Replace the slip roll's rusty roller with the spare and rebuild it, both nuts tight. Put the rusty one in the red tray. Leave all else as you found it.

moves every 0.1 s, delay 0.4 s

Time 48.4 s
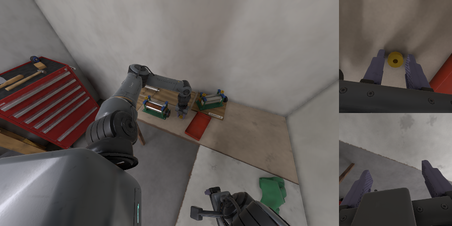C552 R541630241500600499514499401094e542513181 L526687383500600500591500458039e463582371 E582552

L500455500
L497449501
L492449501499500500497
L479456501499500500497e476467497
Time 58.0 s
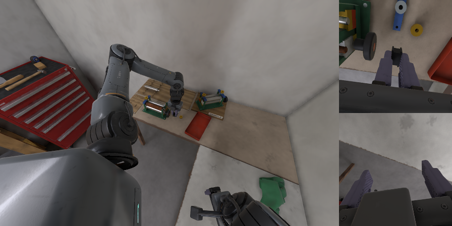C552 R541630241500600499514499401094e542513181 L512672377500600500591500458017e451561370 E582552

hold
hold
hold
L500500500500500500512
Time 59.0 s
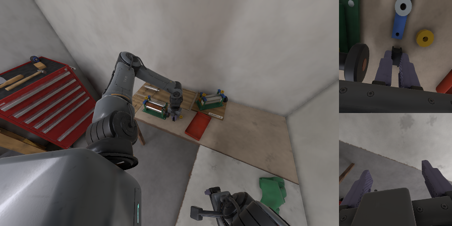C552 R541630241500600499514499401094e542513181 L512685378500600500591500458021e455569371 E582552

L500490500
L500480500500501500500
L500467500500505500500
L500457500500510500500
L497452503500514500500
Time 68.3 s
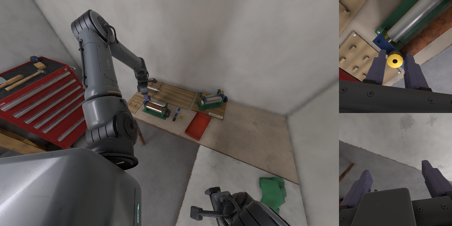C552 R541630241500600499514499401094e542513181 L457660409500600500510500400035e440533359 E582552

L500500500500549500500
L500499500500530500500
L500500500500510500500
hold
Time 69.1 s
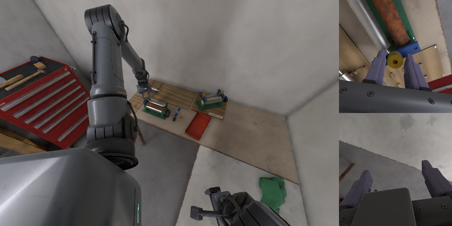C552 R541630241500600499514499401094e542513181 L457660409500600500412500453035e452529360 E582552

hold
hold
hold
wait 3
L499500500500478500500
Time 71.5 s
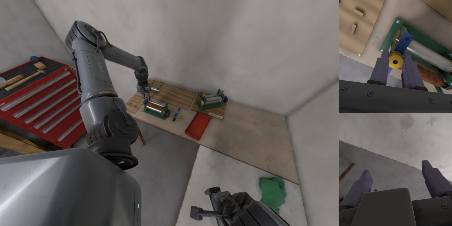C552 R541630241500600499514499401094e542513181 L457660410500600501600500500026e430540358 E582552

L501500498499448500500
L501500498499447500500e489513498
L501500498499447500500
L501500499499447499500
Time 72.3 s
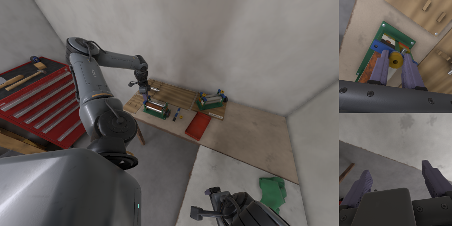C552 R541630241500600499514499401094e542513181 L457659410500600500496500600026e421550357 E582552

L501500500500447500500
L501500500500447500500
L500500500500447500500
L500500500500451500510e495512498
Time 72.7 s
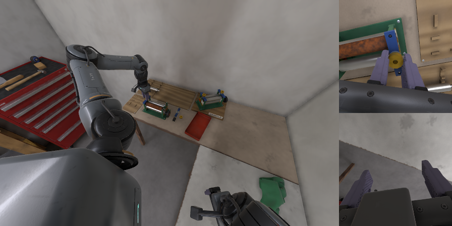C552 R541630241500600499514499401094e542514181 L457660409500600500425500567026e418556356 E582552

L500500500500470500509
L500500500500489500500
hold
hold
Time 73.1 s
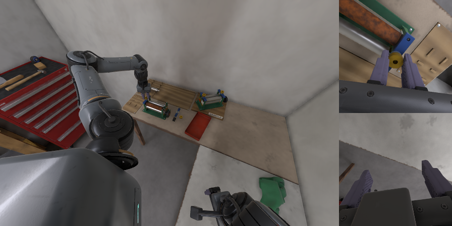C552 R541630241500600499514499401094e542514181 L457660409500600500400500493026e416561356 E582552

hold
hold
hold
L500500500500523500500
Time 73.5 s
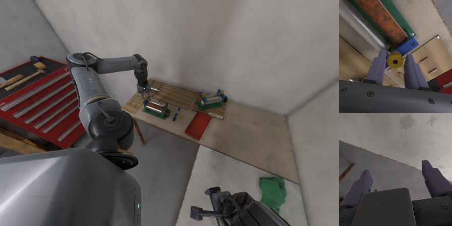C552 R541630241500600499514499401094e542513181 L457659409500600500403500475035e415563356 E582552

L500500500500545500500
L500500501500552500500e503490501
L500500500500553499500
L500500500500553500500
L500500500500553500500
L500500500500553500500
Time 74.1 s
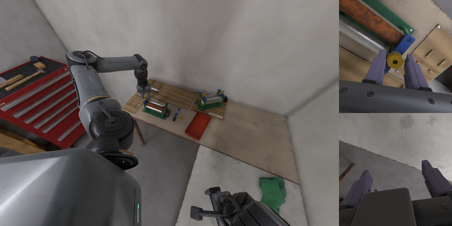C552 R541630241500600499514499401094e542513181 L457659409500600500400500508035e416560356 E582552

L500500500500553500500
L500500500500553500500e506490501
L500500500500552499500
L500499500500552499500
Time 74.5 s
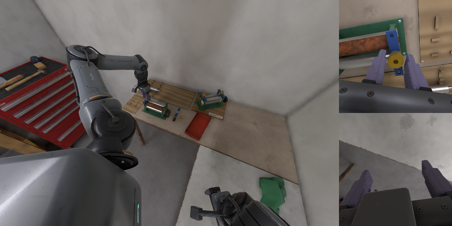C552 R541630241500600499514499401094e543514181 L457660409500600500437500578035e418555357 E582552

L500499501500553500500
L500500500501553500500
L500500500500553500500e508490501
L499500500500553500500
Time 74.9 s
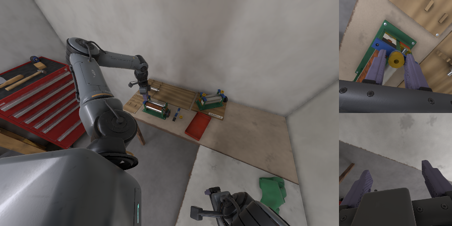C552 R541630241500600499514499401094e542513181 L457660409500600500512500599035e421550357 E582552

L500500500500553500500
L500500500500553500500
L500500500500552499500
L500500500500552499500e509491500
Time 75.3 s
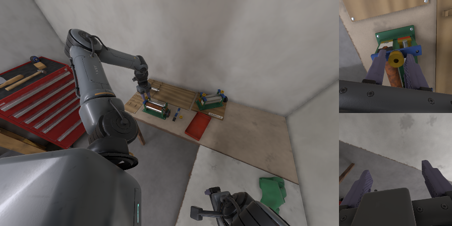C552 R541630241500600499514499401094e542513181 L457659409500600500580500560035e425544358 E582552

L500500500500553500500
L501500500500553500500
L500500500500553500500
L500500500500553499500
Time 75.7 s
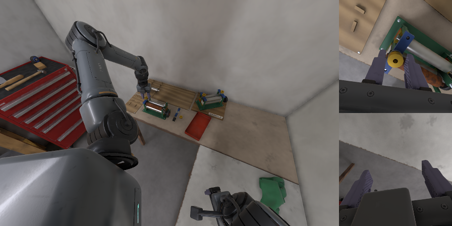C552 R541630241500600499514499401094e542513181 L457659409500600500599500484035e430539358 E582552

L500500500500552499500e512492501
L500500500500552500500
L500500500500553500500
L500500500500553500500
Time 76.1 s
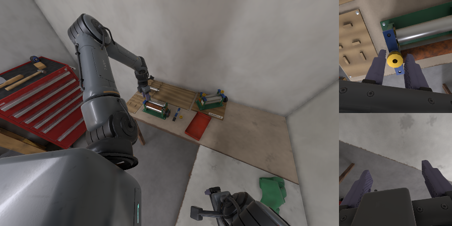C552 R541630241500600499514499401094e542513181 L457659409500600500557500417035e436535359 E582552

L500500500500553500500e514494500
L500500500500553500500
L500499500500549499500
L500499500500530499500
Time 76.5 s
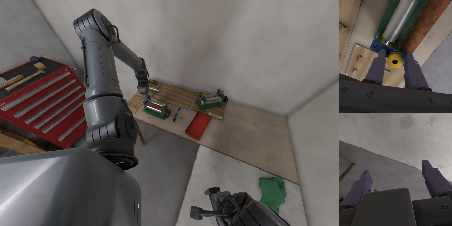C552 R541630241500600499514499401094e542514181 L457660409500600500480500402035e443532359 E582552

L499500500500510500500
hold
L500500500500500500465
hold
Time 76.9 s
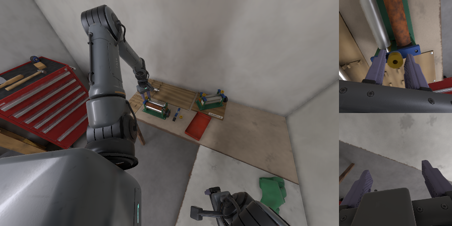C552 R541630241500600499514499401094e542513181 L457659409500600500417500445035e450529360 E582552

hold
hold
hold
hold
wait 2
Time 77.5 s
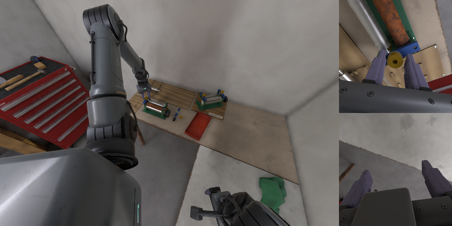C552 R541630241500600499514499401094e542513181 L457659409500600500412500453035e451529360 E582552

L500500500500477500500
L500500500500455500500
L499500500500448500500
L499500500500447500500
L499500500500447500500e481508499
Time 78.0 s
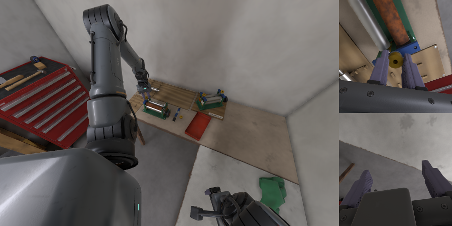C552 R541630241500600499514499401094e542513181 L457659409500600500412500453027e451529360 E582552

L499500500499447500500
L499500499499447500500
L499500499500447501500
L499500499499447501500
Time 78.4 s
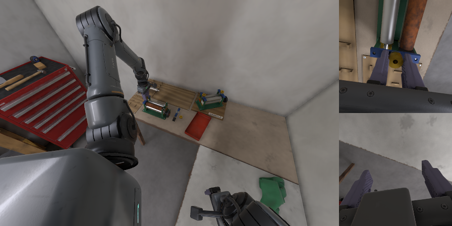C552 R541630241500600499514499401094e542513181 L457659410501600500466500406027e444531359 E582552

L499500499499447500500e484511499
L499500498500447500500
L499500498499447500500
L499500498499447500500
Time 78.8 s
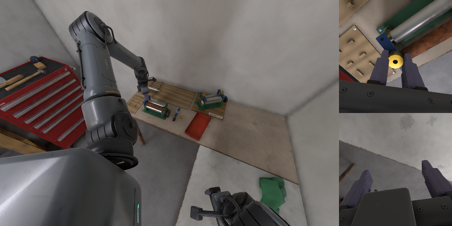C552 R541630241500600499514499401094e542513181 L457659410500600501544500410027e437534359 E582552

L500500498499448500500
L500500498499448500500
L500500498499447500500e487513498
L500500498499447500500
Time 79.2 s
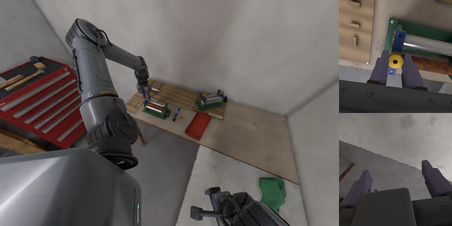C552 R541630241500600499514499401094e542513181 L457659410500600500596500470027e431539358 E582552

L500500498500447500500
L501500498500447500500
L501500498499447499500
L501500499499447499500
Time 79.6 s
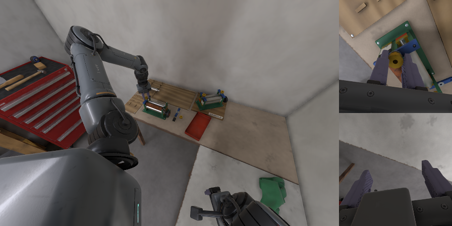C552 R541630241500600499514499401094e542514181 L457659410500600500588500548027e426544358 E582552

L501500499500447500500e490514498
L501500499500448500500
L501500499500447499500
L501500499500447499500
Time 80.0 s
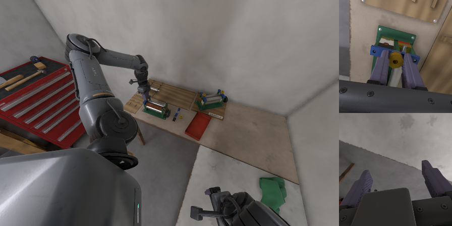C552 R541630241500600499514499401094e542513180 L457659410500600500526500597027e422549357 E582552

L501500500500447500500
L501500500500447500500e493514498
L501500500500447500500
L500500500500447500500
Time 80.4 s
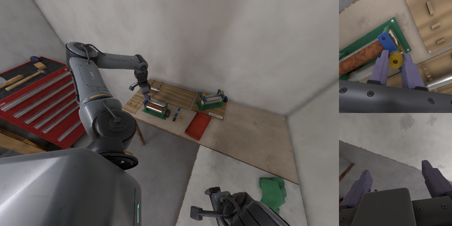C552 R541630241500600499514499401094e542513181 L457659409500600500449500586027e418554356 E582552

L500500500500451500510
L500500500500469500508
hold
hold
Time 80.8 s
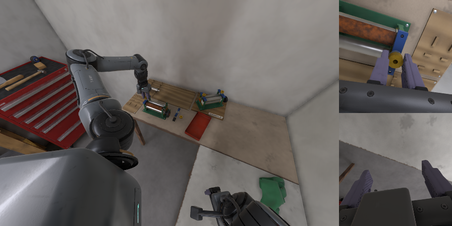C552 R541630241500600499514499401094e542513181 L457659409500600500402500522027e416560356 E582552

hold
hold
hold
hold
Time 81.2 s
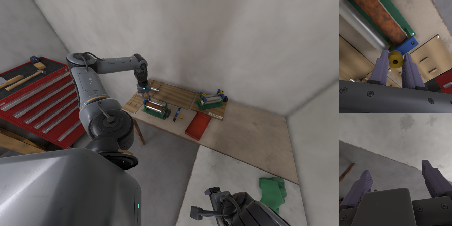C552 R541630241500600499514499401094e542513181 L457659409500600500403500475027e415563356 E582552

L500500500500522500500
L500500500500544500500e503492501
L500500501500552500500
L500500500500553500500
L500500500500553499500
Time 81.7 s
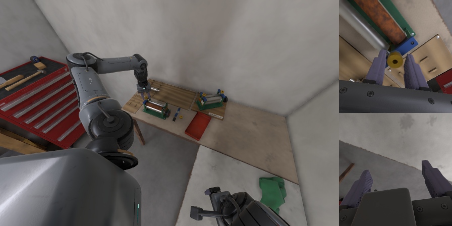C552 R541630241500600499514499401094e542513181 L457659409500600500402500480035e415562356 E582552

L500500500500553499500e504491501
L500500500500553500500
L501500500500553500500
L500500500500553500500
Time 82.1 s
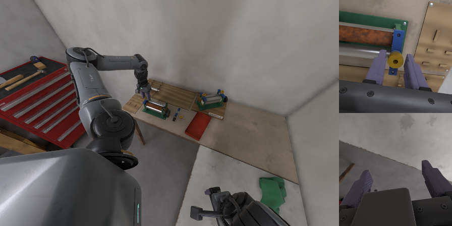C552 R541630241500600499514499401094e542513181 L457659409500600500416500555035e417558356 E582552

L499500500500553500500
L500500500501553500500
L500500500500553499500e506489500
L500499500500553500500
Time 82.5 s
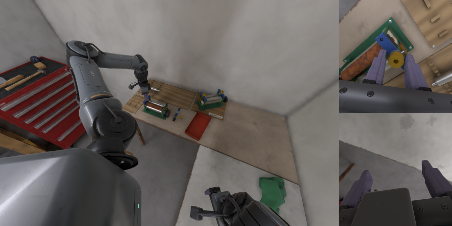C552 R541630241500600499514499401094e542513181 L457659409500600500482500598035e419553357 E582552

L500499501500552500500
L500500500500553500500
L500500500500553499500e508489500
L500500500500553499500
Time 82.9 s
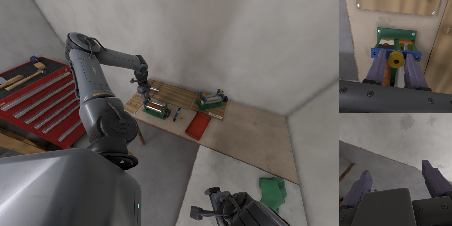C552 R541630241500600499514499401094e542513181 L457659409500600500559500581035e423547357 E582552

L500500500500552500500
L500500500500553500500
L500500500500553500500e510492501
L500500500500553500500
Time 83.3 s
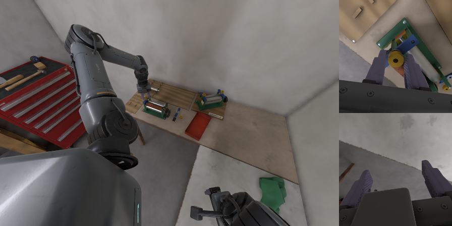C552 R541630241500600499514499401094e542513181 L457659409500600500599500514035e427542358 E582552

L500500500500553499500
L500500500500552499500
L500500500500552500500
L500500500500553500500
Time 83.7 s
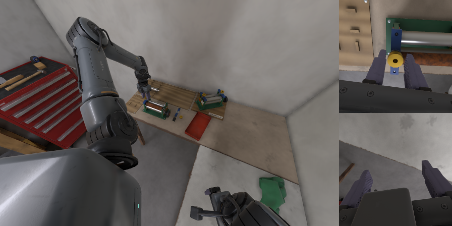C552 R541630241500600499514499401094e542513181 L457659409500600500579500438035e433537358 E582552

L500500500500553499500
L500500500500553499500e513493500
L500500500500553500500
L500500500500552500500
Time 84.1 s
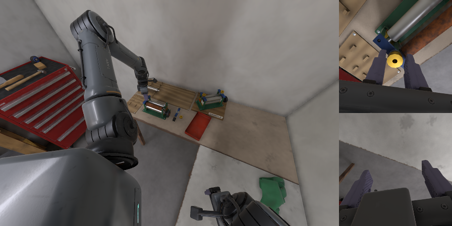C552 R541630241500600499514499401094e542513181 L457659409500600500510500401035e439533359 E582552

L500500500500549500500
L500499500500531500500
hold
hold
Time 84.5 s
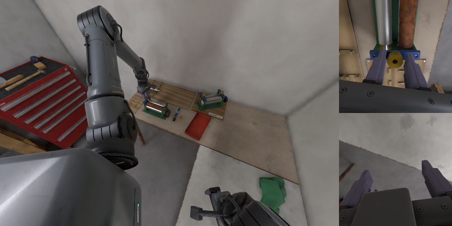C552 R541630241500600499514499401094e542513181 L457659409500600500435500424035e446530359 E582552

L500501500500500500465
hold
hold
hold
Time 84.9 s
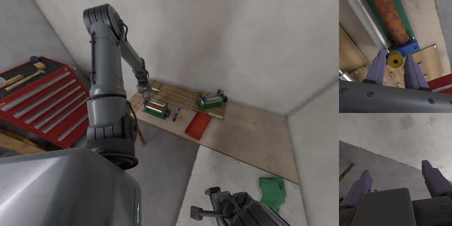C552 R541630241500600499514499401094e542513181 L457659409500600500412500453035e451529360 E582552

hold
hold
hold
hold
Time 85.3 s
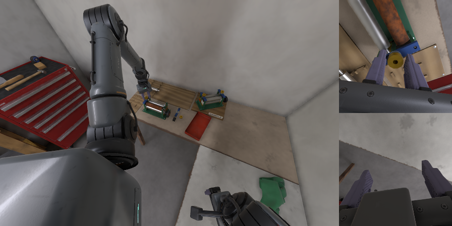C552 R541630241500600499514499401094e542513181 L457659409500600500412500453028e451529360 E582552

L499500500500477500500
L499500500500455500500e480504498
L499500500500448500500
L499500500500447500500
L499500500500447500500
L499499500500447500500
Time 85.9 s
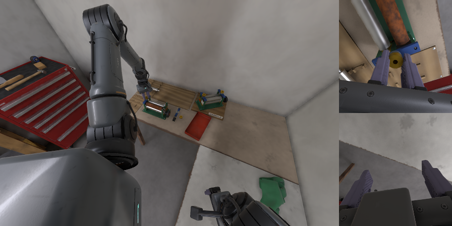C552 R541630241500600499514499401094e542513181 L457659409500600500419500441025e450529360 E582552

L499499499500447500500
L499499499500447500500
L499499499500447500500e484510499
L499499499499447500500
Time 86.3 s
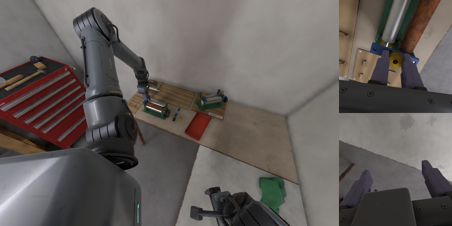C552 R541630241500600499514499401094e542513181 L457659410500600500486500401025e442532359 E582552

L499499499499447500500
L499499498499448501500
L499499498499447500500
L500499498499447500500e486512498
